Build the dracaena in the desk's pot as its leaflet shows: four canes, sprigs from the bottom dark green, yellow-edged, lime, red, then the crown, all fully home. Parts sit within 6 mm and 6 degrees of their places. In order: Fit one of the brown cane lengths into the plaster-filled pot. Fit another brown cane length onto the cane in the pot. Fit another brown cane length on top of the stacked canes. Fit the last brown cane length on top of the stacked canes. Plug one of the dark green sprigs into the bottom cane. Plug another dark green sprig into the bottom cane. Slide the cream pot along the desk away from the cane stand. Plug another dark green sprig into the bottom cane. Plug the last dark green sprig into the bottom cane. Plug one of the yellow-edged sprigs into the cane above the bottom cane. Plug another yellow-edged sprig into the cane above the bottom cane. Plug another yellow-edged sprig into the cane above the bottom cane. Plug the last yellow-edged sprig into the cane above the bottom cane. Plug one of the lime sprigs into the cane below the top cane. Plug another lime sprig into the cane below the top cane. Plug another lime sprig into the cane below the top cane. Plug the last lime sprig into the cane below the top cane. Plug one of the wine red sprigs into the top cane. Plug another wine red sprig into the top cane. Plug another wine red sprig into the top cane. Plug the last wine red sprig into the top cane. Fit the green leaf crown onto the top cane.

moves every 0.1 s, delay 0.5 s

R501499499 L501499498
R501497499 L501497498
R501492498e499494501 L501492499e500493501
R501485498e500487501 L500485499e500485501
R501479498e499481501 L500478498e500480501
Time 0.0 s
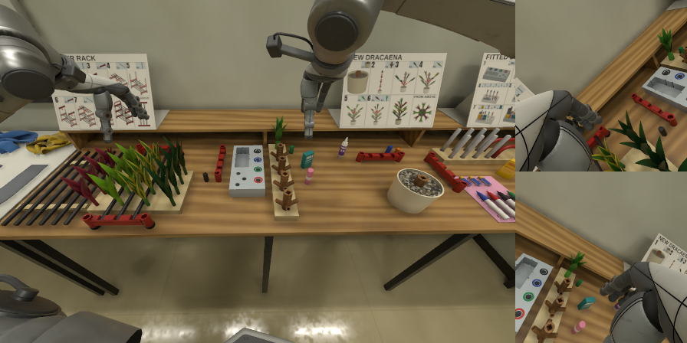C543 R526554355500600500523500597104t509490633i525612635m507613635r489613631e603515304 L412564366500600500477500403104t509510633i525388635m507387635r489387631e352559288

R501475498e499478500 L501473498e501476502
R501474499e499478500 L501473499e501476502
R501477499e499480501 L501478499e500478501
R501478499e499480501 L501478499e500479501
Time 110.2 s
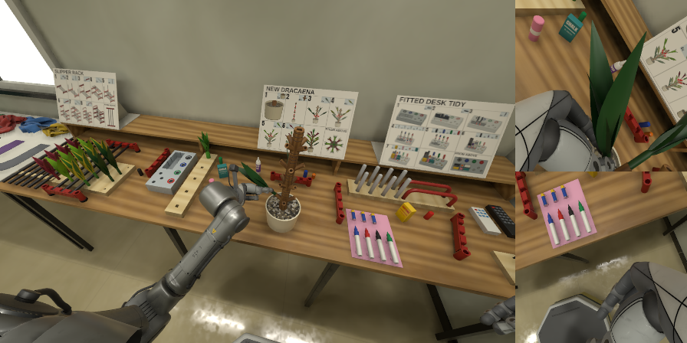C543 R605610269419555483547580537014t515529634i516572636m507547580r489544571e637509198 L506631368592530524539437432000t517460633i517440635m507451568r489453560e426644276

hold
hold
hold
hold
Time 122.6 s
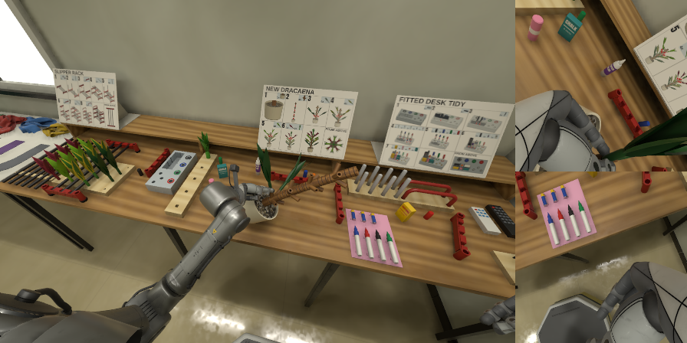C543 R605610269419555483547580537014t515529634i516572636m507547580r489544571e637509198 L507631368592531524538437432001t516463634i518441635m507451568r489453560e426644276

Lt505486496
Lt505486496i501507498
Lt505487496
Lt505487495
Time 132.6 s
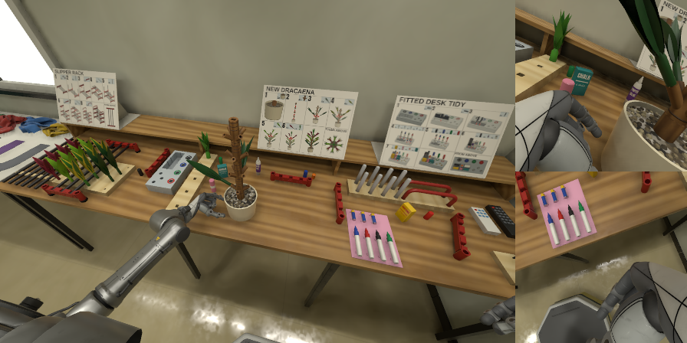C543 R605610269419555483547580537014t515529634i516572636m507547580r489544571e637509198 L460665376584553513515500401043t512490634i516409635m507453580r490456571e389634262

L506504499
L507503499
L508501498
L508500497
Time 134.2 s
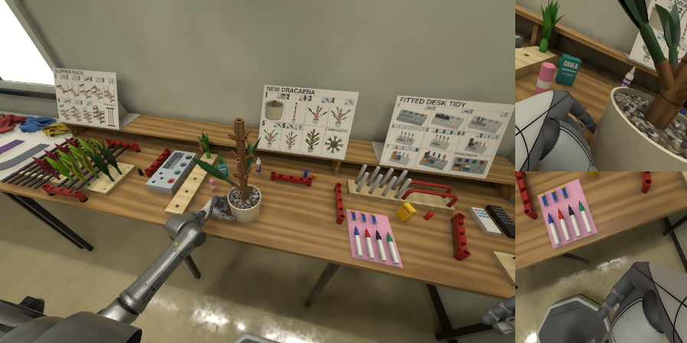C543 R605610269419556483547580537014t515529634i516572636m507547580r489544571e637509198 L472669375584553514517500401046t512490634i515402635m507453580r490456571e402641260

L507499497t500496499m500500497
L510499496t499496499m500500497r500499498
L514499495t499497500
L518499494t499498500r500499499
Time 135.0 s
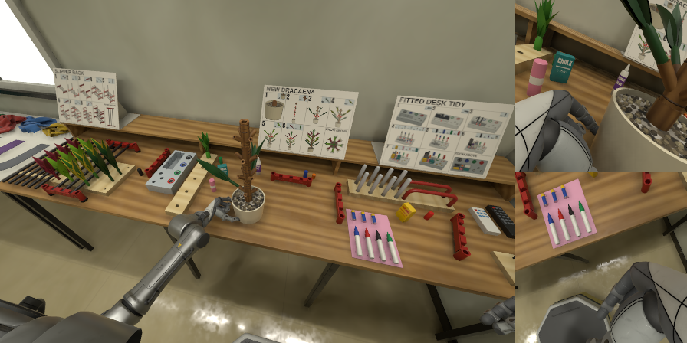C543 R605610269419556483547580537014t515529634i516572636m507547580r489544571e637509198 L475670373584553514516501401043t512488634i515403635m507453573r490456566e404641259

L521499493t498499500
L522499493t497498500
L522499493t497498500
L522499493t497498499
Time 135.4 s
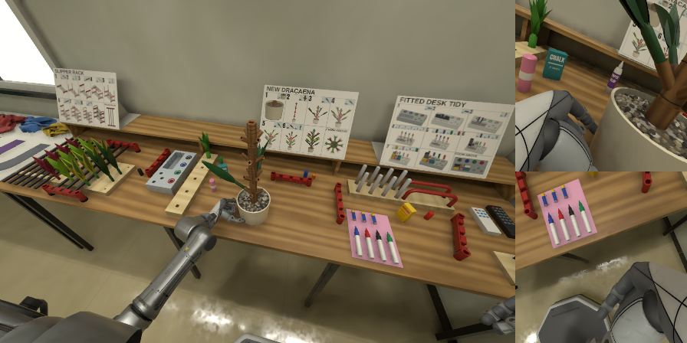C543 R605610269419556483547580537014t515529634i516572636m507547580r489544571e637509198 L481669371584553514516501401044t512487634i514402635m507453573r490455565e410644257

L521499493t496498499
L521499493t496499499e507501502
L521499493t496499500e501500505
L521499493t496498500e500500506
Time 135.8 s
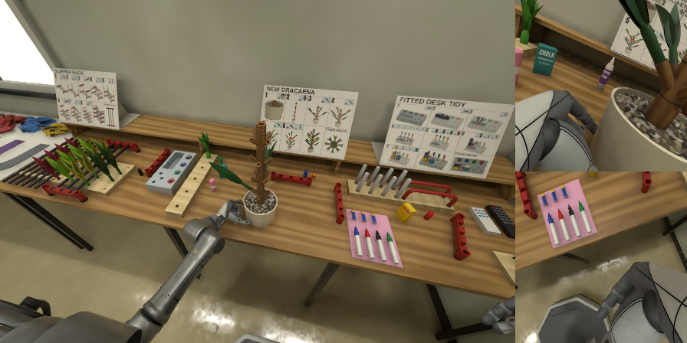C543 R605610269419556483547580537014t515529634i516572636m507547580r489544571e637509198 L488669369584553514516500401044t512488634i514402635m507453573r490455565e417646255

L521499493t496498500e501500505
L521499493t495498500
L521499493t495498499
L520499493t495498499
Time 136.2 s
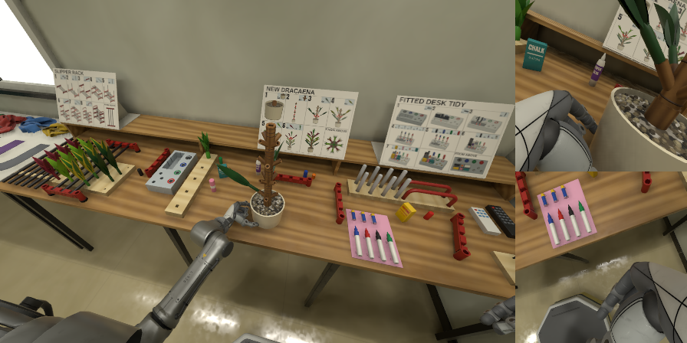C543 R605610269419556483547580537014t515529634i516572636m507547580r489544571e637509198 L495669367583553514516500401044t512488634i514402635m507453573r490455565e422647254

L518499493t495498499
L514499495t495498500
L512498496t495498500e500500505
Lt495498500
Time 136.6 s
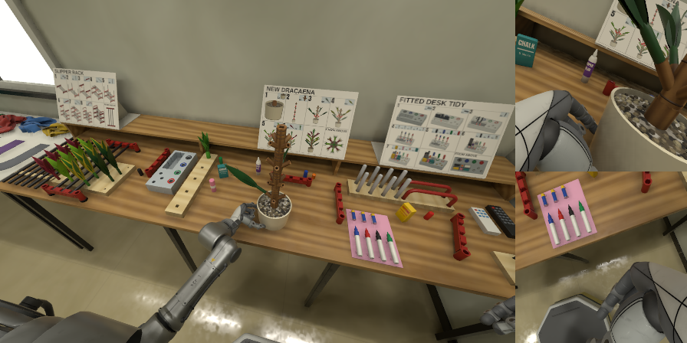C543 R605610269419556483547580537014t515529634i516572636m507547580r489544571e637509198 L501669365583553514517500401045t512488634i514402635m507453573r490455565e424647254

L505499498t495498500
L504499498t495497500i503511501
Lt495497499
L501498498t496497499
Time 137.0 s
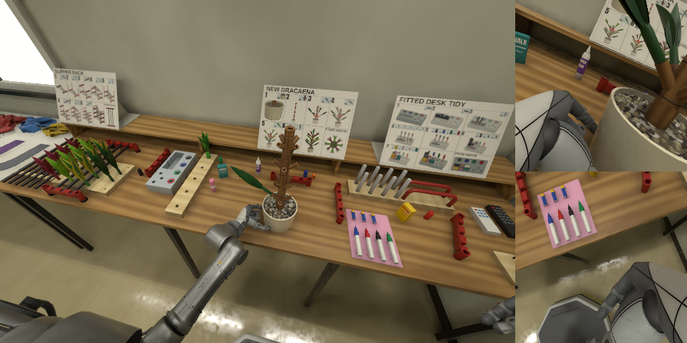C543 R605610269419556483547580537014t515529634i516572636m507547580r489544571e637509198 L506669364584553514517500401045t512488634i514401635m507453573r490455565e429648253

L497496497t496497499
L492494496t495497500e484498503
L488492495t500497500i501507500e480497502
L485492495t500494500i500507500e482497500
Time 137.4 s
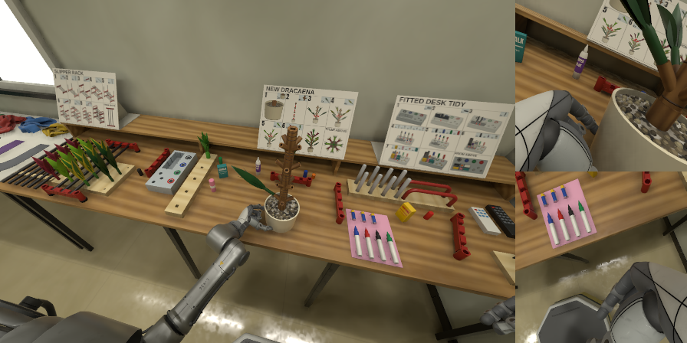C543 R605610269419555483547580537014t515529634i516572636m507547580r489544571e637509198 L507669363584553514516500401045t512489634i515403635m507453573r490455565e428648253

L484493496t500493500i500506500e485497498
L484492497499500500500t500492499i500507499m500500499r500500499
L482491497499499501500t499504500i499501500m500500507r500501506
L479490497499497501500t499502500i499502500m500500508
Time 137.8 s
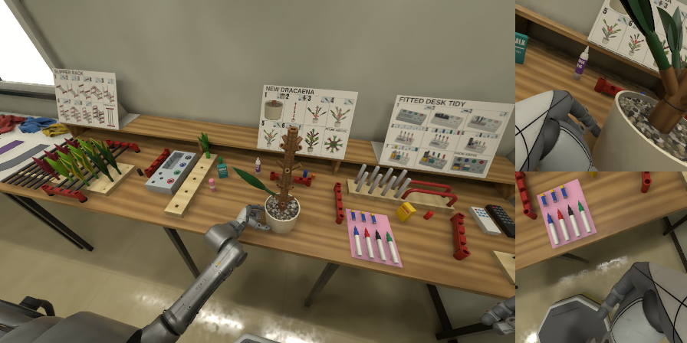C543 R605610269419555483547580537014t515529634i516572636m507547580r489544571e637509198 L505668362584553513516500401039t512487634i517410636m507453573r490455565e425647254

L482492498499497501500t500499500i500504500
L491496499t501493500i500509500
Lt501490500i500505500
Lt501492500i500505500
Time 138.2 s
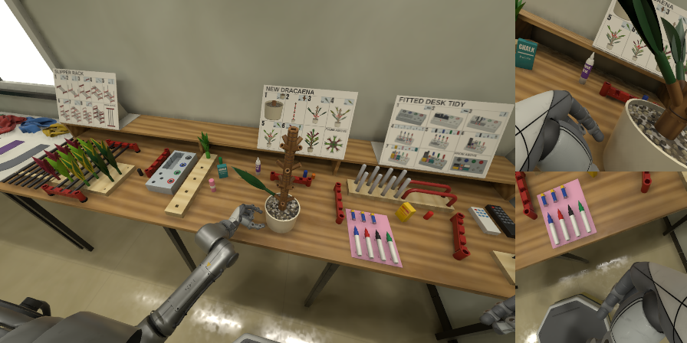C543 R605610269419555483547580537014t515529634i516572636m507547580r489544571e637509198 L499665361584553513516500401027t514479634i517418635m507453573r490455565e418646253

Lt500497500i500504500
Lt500498500
Li500503500
L496498500t500501500i500501500
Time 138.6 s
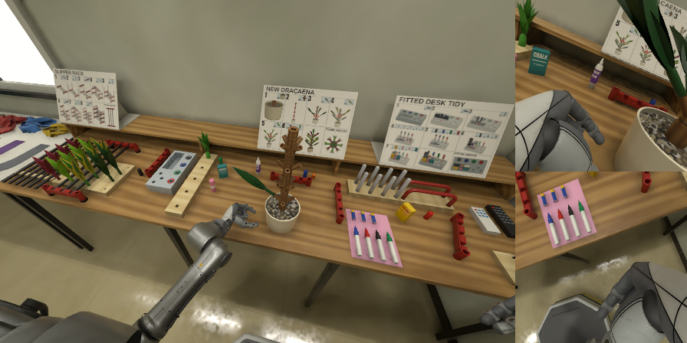C543 R605610269419555483547580537014t515529634i516572636m507547580r489544571e637509198 L494662361582555515519499402024t514478634i516423635m507453580r490456571e415646251

L492497502500499500500t500501500i500501500
L486495505499497501500t500496499i500505499m500500499
L480492508498496502500t500500501i499500500m499500500
L473488512498495503500t500499500i500501500
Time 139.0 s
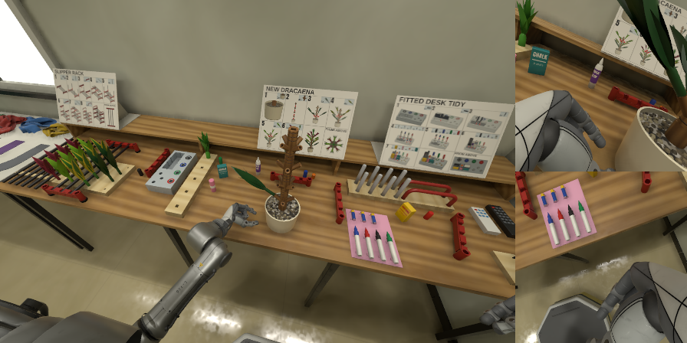C543 R605610269419555483547580537014t515529634i516572636m507547580r489544571e637509198 L494662361582555515519499402016t515472634i516427636m507453580r490456571e415646251

L465484515498494503500i500497500
L461480516497492503500t500499500
L459476516497491504500
L458474516498491505500e484493514
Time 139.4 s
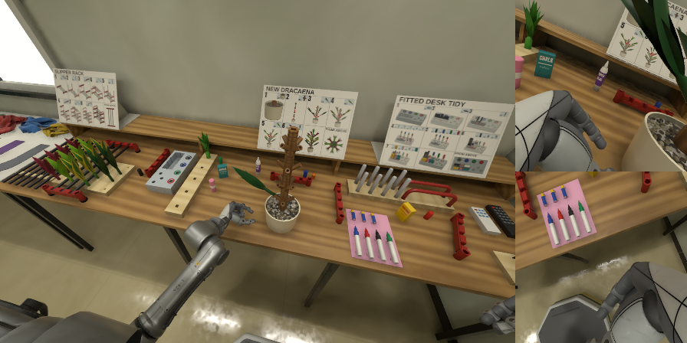C543 R605610269419555483547580537014t515529634i516572636m507547580r489544571e637509198 L489661362581556517521498402013t515471634i516430635m507453580r490456571e414645251

L458473516498490504500e484493516
L458473516498490504500
L458473516498490505500
L459475515498490505500
